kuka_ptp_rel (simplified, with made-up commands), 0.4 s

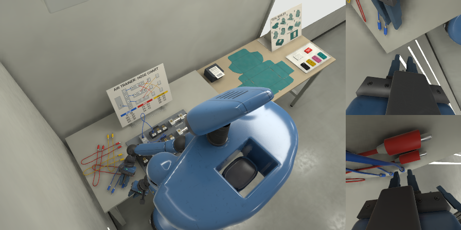R joints -47 33 41 55 -67 87, 348 320 28, -40 68 -62, -87 -50 0, 23. L joints 0 -41 139 -28 -83 -52, 240 322 91, 23 47 -85, -72 -50 -47, 22. Torso joints 709. Base. Camera -169 431 1586, 38 -37 -85, -65 -76 4

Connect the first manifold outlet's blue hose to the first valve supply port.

R: PTP_REL {A1 -0.03, A2 1.23, A3 -3.94, A4 0.99, A5 1.57, A6 -2.42}
